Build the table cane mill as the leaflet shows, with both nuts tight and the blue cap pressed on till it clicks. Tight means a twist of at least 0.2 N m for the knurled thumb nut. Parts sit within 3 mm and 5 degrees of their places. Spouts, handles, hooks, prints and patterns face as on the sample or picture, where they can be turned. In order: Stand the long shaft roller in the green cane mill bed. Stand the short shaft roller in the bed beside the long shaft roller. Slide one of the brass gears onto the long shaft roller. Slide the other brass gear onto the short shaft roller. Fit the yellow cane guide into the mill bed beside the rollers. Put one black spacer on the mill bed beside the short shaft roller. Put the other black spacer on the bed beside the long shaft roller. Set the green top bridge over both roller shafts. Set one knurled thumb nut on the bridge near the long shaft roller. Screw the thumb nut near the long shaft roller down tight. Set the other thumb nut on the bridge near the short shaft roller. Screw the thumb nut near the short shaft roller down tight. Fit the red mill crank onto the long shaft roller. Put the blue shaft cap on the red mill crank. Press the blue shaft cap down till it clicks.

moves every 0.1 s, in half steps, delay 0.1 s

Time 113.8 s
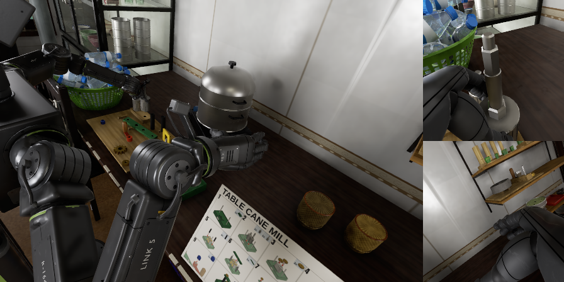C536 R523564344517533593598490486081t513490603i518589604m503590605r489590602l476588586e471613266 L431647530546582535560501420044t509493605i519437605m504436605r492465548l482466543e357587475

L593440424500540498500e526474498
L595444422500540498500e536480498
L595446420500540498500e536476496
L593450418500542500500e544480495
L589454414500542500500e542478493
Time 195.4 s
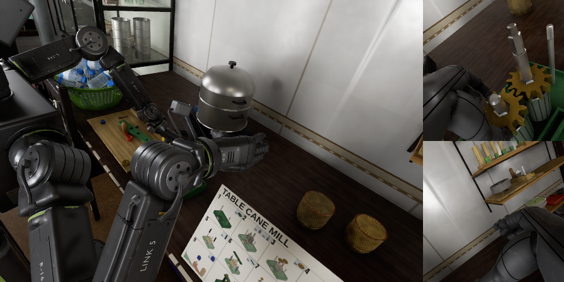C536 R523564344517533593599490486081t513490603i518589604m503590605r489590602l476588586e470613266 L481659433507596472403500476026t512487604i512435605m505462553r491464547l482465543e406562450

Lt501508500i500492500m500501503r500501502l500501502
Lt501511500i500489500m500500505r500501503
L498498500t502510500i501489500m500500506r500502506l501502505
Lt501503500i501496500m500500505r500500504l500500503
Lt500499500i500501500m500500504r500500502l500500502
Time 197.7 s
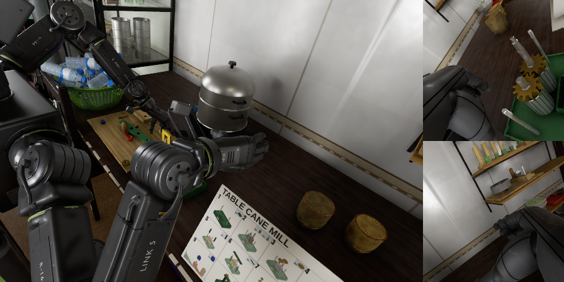C536 R523564344516533593599490486081t513490603i518589604m503590605r489590602l476588586e470613266 L466640446512599500402512518059t513509604i513413604m505463562r491466555l482467550e383549458

L467504548528534492500
L473508550528534492500
L479514553528534492500
L485520555528534492500
L490528559528534492500
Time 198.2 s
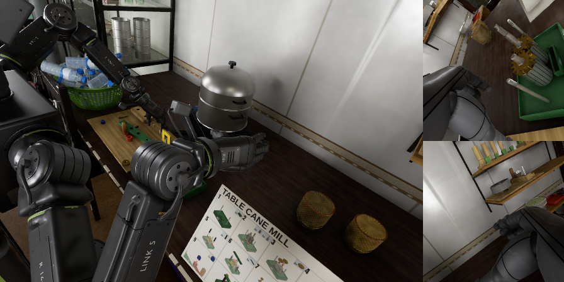C536 R523564344516533593599490486081t513490603i518589604m503590605r489590602l476588586e470613266 L460642458520596517412511545059t513509604i513413604m505463562r491466555l482467550e374556465

L494532561527534490500
L494534563527534490500
L496538562525534490500
L498548562526532492500
L500556556522528493500
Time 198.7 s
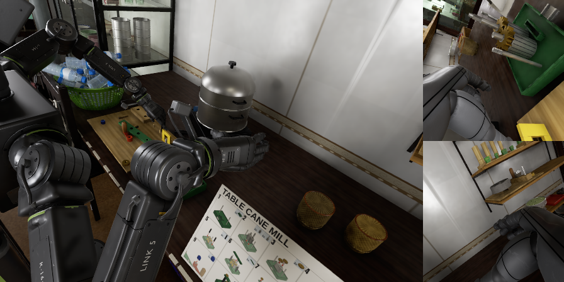C536 R523564344516533593599490486081t513490603i518589604m503590605r489590602l476588586e470613266 L460650472533590529428505569059t513509604i513413604m505463562r491466555l482467550e368572472

L505558540516516495500
L505548522
L503528508
L500512500500500500500
hold
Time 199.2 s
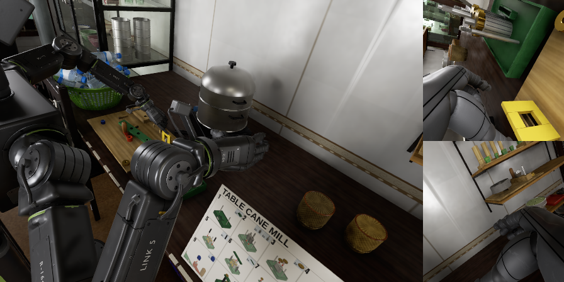C536 R523564344517533593599490486081t513490603i518589604m503590605r489590602l476588586e470613266 L461660479538586533435500576059t513509604i513413604m505463562r491466555l482467550e369582473

hold
hold
L504512506
L511524513
L515534517
L515534517500498500500
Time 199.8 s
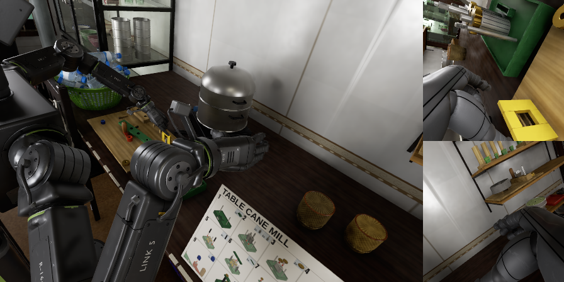C536 R523564344517533593599490486081t513490603i518589604m503590605r489590602l476588586e470613266 L463662480538587533435500576059t513509604i513413604m505463562r491466555l482467550e370585473

L513532513
L511528509
L504518506
hold
hold
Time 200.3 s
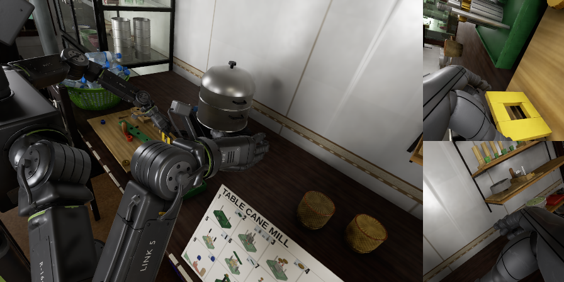C536 R523564344517533593599490486081t513490603i518589604m503590605r489590602l476588586e470613266 L466669483537587533434500575059t513509604i513413604m505463562r491466555l482467550e374592472

Lt500495501i500503501
Lt500493501i500505501
Lt500493501
Lt500495500i500505500
Lt499500500i500501500
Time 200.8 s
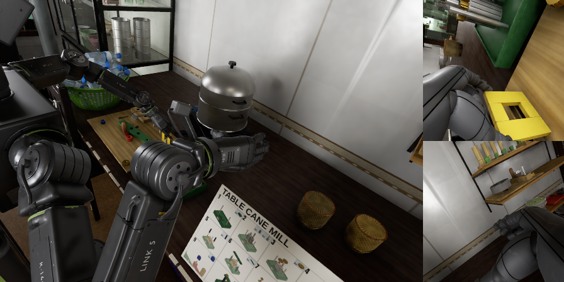C536 R523564344517533593599490486081t513490603i518589604m503590605r489590602l476588586e470613266 L466669483538587533434500575050t513502605i513417605m505463562r491466555l482467550e374592472

Lt500494501i500507502m500500499r500500499
Lt500488501i500513502m500500497r500500497l501500498
Lt500484501i500516502
Lm500500497
Lt500484501m500500497r500500498l501500498
Lr500500498
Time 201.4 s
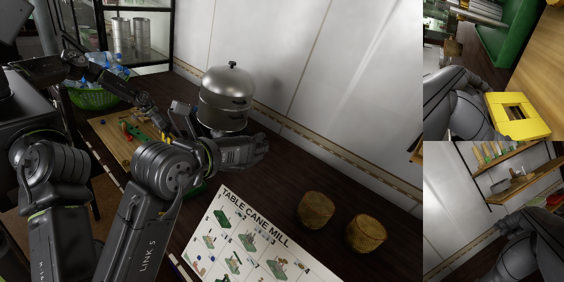C536 R523564344517533593599490486081t513490603i518589604m503590605r489590602l476588586e470613266 L466669483538587533434500575048t513502605i512420606m505463557r491466552l482467547e374592472

Lm500500497r500500498l500500498
hold
Li501514501m500500498r500500498l500500498
L498494500
L498478500m500499498r500499498l500499498
L498458500
L498428498
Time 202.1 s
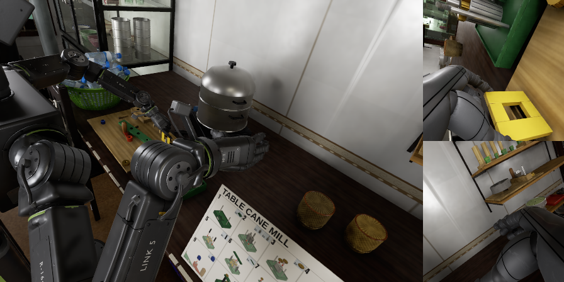C536 R523564344517533593599490486081t513490603i518589604m503590605r489590602l476588586e470613266 L466667483538587533434500575048t513502605i513420606m505463554r492465549l482466544e373590472

L498404494
L494388474502502498500r500499499l500499499
L489386451504502498500
L485396425506502496500
L482406409506502496500
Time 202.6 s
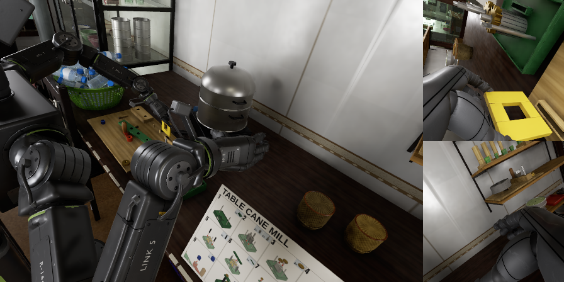C536 R523564344517533593599490486081t513490603i518589604m503590605r489590602l476588586e470613266 L465646478539586534435499576048t513502605i513420606m505462553r492464547l481465542e369570471

L481416397506504496500
L481424389506504496500
L486436383508504495500
L494450378508504494500
L506476375510504493500
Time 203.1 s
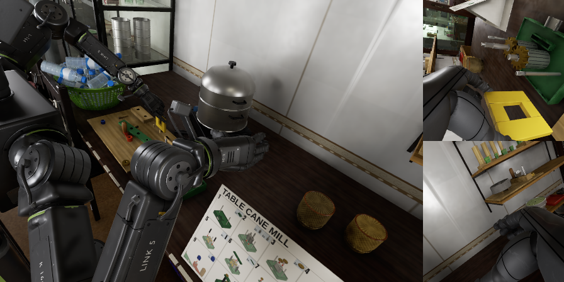C536 R523564344517533593598490486081t513490603i518589604m503590605r489590602l476588586e470613266 L462629454543582538436498577048t513502605i513420606m505462553r492464547l481465542e371545460

L518502375510504493500
L532534382510504493500e609472425
L541556393510504493500e615512443
L544574403508504494500e612546465
L543584415508504494500e603572481
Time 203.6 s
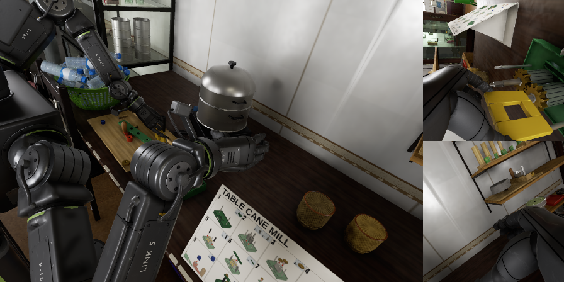C536 R523564343517533593599490486081t513490603i518589604m503590605r489590602l476588586e470612266 L468633428548576543438495578048t513502605i513420606m505462553r492464547l481465542e394539444

L534596434e585598509
L521604455504502496500e562620530
L508594475e537614540
L501574490e516594537
L498544498e504562528
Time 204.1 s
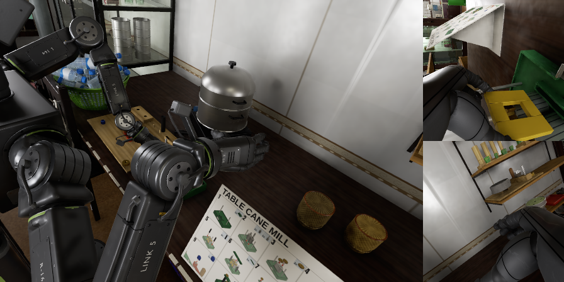C536 R523564344517533593599490486081t513490603i518589604m503590605r489590602l476588586e470612266 L475654417551574545439494579048t513501605i513420606m505462553r492464547l481465542e407561448

Le501528512
hold
hold
hold
hold
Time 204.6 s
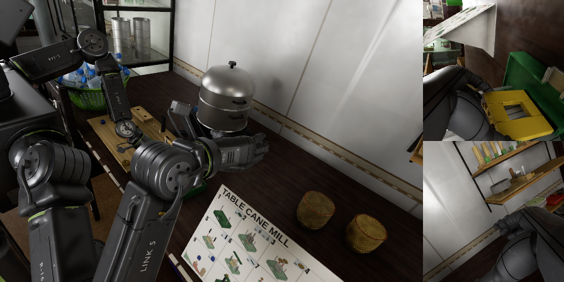C536 R523564344517533593599490486081t513490603i518589604m503590605r489590602l476588586e470613266 L475658416551573545439494579048t513501605i513420606m505462553r492464547l481465542e407565450

L498498500504500496500e498510506
L496498498507502492500e497518510
L496500498509502489500
L496500498507502490500e495524514
L496504498t501484501e493526514
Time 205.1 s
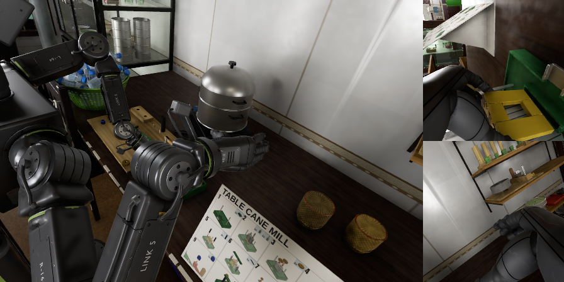C536 R523564344517533593599490486081t513490603i518589604m503590605r489590602l476588586e470613266 L475658416555568547440494580048t513501605i513420606m505462553r492464547l481465542e406568452

L496508498e493528514
L494508498502500500500e495524510
Le495520510
L494500496
L494500496e493516510
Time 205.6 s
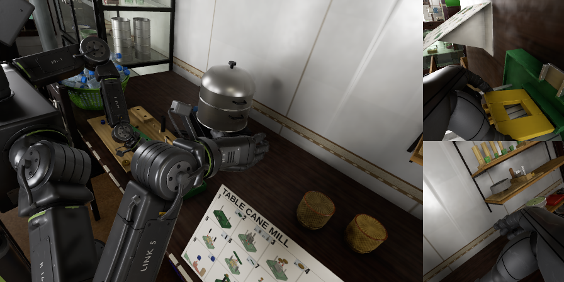C536 R523564344517533593599490486081t513490603i518589604m503590605r489590602l476588586e470613266 L474659416556567548440493580048t514501605i513420606m505462553r492464547l481465542e405572454

L494500496e491518511
L496500496e491516511
L500500498496500504500e494508506
L506500500493500508500e498502502
L508500503489498511500e496502504
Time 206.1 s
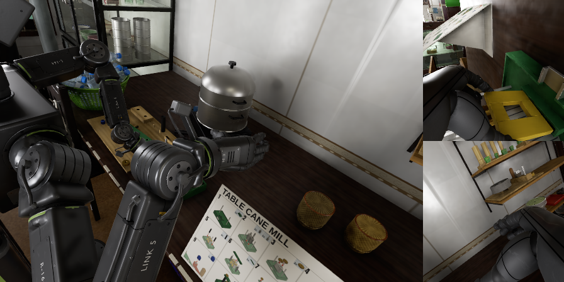C536 R523564344517533593599490486081t513490603i518589604m503590605r489590602l476588586e470613266 L474660416554570547440493580048t514501605i513420606m505462553r492464547l481465542e403575457

L508500505485498513500e492504506
L508500507483500513500e487504511
L505502510485500511500e485510513
L505504512484500507500
L503504512484500505500
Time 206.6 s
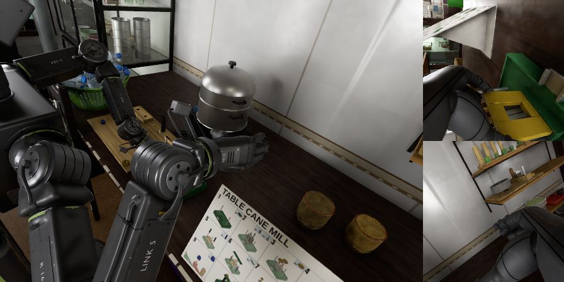C536 R523564344516533593599490486081t513490603i518589604m503590605r489590602l476588586e470613266 L476661417547579539440497580048t514501605i513420606m505462553r492464547l481465542e401577459

L501508510486500505500e489518511
L500508506e494518506
L498510504e494520506
L498506502
hold
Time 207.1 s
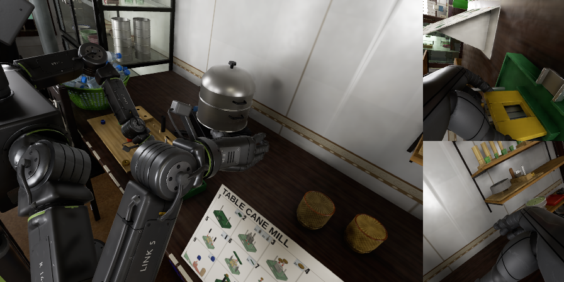C536 R523564344517533593599490486081t513490603i518589604m503590605r489590602l476588586e470613266 L477663419545582534440500580048t514501605i513420606m505462553r492464547l481465542e399581461

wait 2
L498500500t500492501i500507501
Lt500499500i500501500
Lt500501500i500499500
Lt500502500i500499500
Lt500502500i500499500
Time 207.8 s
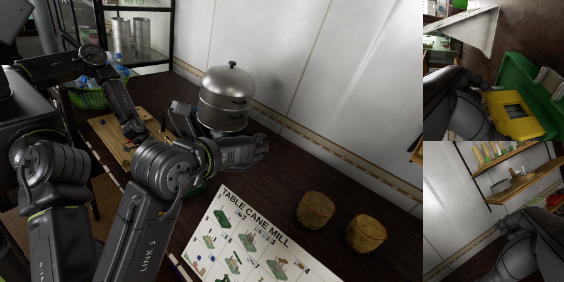C536 R523564344517533593599490486081t513490603i518589604m503590605r489590602l476588586e470613266 L477664419545582534440500580052t514504605i513417605m505462553r492464547l481465542e399581461

Lt500502500i500498500
Lt500502500i500498500
Lm500501502r500500501l500500501
Lt499501500i500499500m500501505r500501504l501502504
Lt499501500m500501506r500501503l500501503
Lm500500506r500501505l500502504
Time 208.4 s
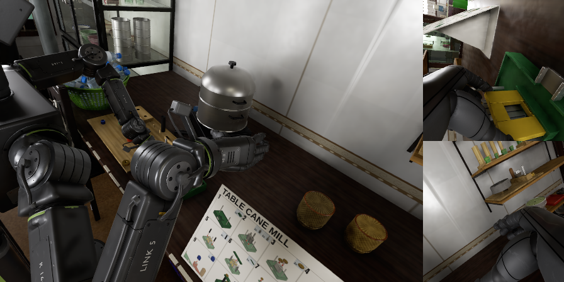C536 R523564344517533593599490486081t513490603i518589604m503590605r489590602l476588586e470613266 L477664419545582534440500580055t513507604i513415605m505463556r492465550l482466545e399581461

Li500499500m500500504r500501504l500500503
Lt500501500m500500503r500501504
Lr500500502l501500501
Ll500500501
Ll500500501
L496486500l500500501
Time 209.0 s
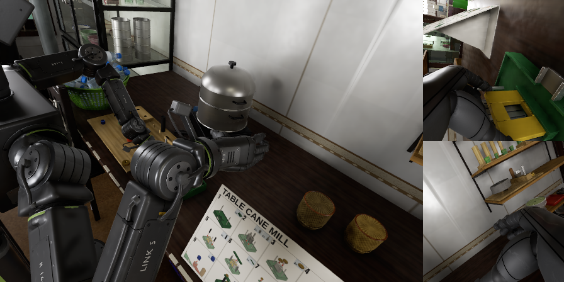C536 R523564344517533593599490486081t513490603i518589604m503590605r489590602l476588586e470613266 L477664419545582534440500580056t513508604i513414605m505464562r492466555l482467549e399581461

L496464500e494476500
L495442508496496498500e480466507
L492428525488488497500e457464521
L487432543480480493500t500493500i500506500e442482530
L482448557473474492500t500488500i500512500e426506539
